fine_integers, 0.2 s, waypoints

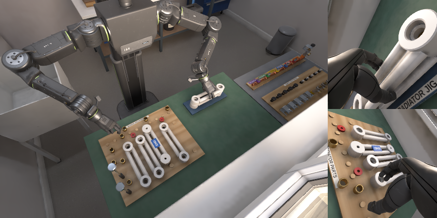R 428 -321 907, 0 0 -100, 84 55 0, 54, tips 12 6 104, 20 72 105, 5 72 105, -8 34 56, -17 32 50. L 489 285 850, 0 31 -95, -100 3 1, 47, tips 12 -9 104, 21 -68 105, 5 -69 105, -8 -36 47, -18 -35 42. Base. Camera 854 -307 1642, -45 31 -84, 54 84 2
42767,-32052,90721,-14900,-27632,32,5417,1222,558,10438,2010,7233,10542,495,7238,10537,-803,3417,5571,-1747,3246,5044,48896,28519,84982,-20195,20834,3380,4731,1247,-854,10449,2055,-6760,10511,548,-6929,10486,-809,-3563,4722,-1828,-3509,4235,0,0,0

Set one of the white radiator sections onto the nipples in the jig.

45425,-32724,89648,-16084,-26946,33,5388,1240,656,10438,2008,7251,10541,492,7256,10539,-805,3423,5571,-1726,3239,5048,48878,28540,84940,-20198,20850,3388,4951,1249,-831,10462,2055,-6960,10511,548,-7129,10486,-822,-3489,4803,-1786,-3466,4264,6,-2,-1
